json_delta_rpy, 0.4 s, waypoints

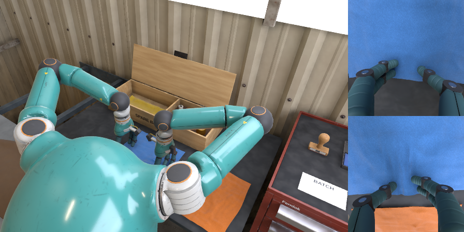R 324 -89 18, 0 0 -100, 97 -23 0, 33, tips 0 -27 146, 12 18 146, -12 29 147. L 368 104 17, 2 -1 -100, -98 22 -2, 39, tips 0 31 145, 12 -23 147, -12 -28 147. Base. Camera -280 -339 789, 74 27 -62, 36 -93 2

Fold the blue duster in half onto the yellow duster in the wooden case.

{"right": {"position": {"x": -0.4, "y": 0.1, "z": -2.8}, "rotation": {"roll": 0.1, "pitch": 0.2, "yaw": 0.0}, "grip": 0.23, "thumb": {"thumb_x": 0.0, "thumb_y": 0.5, "thumb_z": 0.1}, "index": {"index_x": 0.0, "index_y": -7.7, "index_z": 0.4}, "middle": {"middle_x": 0.0, "middle_y": -1.6, "middle_z": 0.1}}, "left": {"position": {"x": -1.9, "y": 0.5, "z": -3.3}, "rotation": {"roll": 0.2, "pitch": 0.6, "yaw": -0.1}, "grip": 0.11, "thumb": {"thumb_x": 0.0, "thumb_y": -14.3, "thumb_z": -3.9}, "index": {"index_x": 0.0, "index_y": 12.0, "index_z": -3.9}, "middle": {"middle_x": 0.0, "middle_y": 11.3, "middle_z": -3.1}}, "base": {"forward": -0.1, "left": -0.1, "turn_left": 0.0}}
